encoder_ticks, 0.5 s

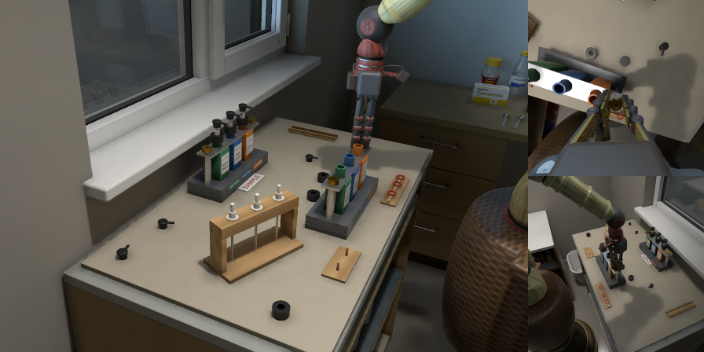R joints -14 -3 28 109 0 47 -30, 467 113 157, 0 0 -100, 70 -71 0, 23. Torso joints 167. Base. Camera -242 1075 655, 66 -59 -47, -66 -75 3
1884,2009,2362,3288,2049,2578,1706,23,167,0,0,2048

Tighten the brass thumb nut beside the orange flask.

1889,2008,2363,3287,2046,2579,2190,33,167,0,0,2048
